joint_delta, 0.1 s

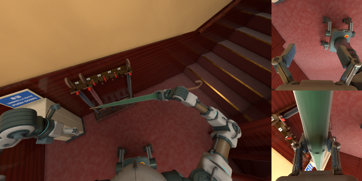R joints 79 58 -52 121 73 -79 -44, 553 -202 845, 47 32 -83, -85 -10 -52, 42. L joints 123 78 -68 133 -58 115 -116, 318 323 958, 0 0 -100, 0 -100 0, 96. Torso joints 165. Base. Head -6 56. Camera 218 -5 1446, 55 -6 -83, -10 -100 0

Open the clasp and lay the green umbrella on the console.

R500500501501502500501490 L500502500501499500498500 B448462464
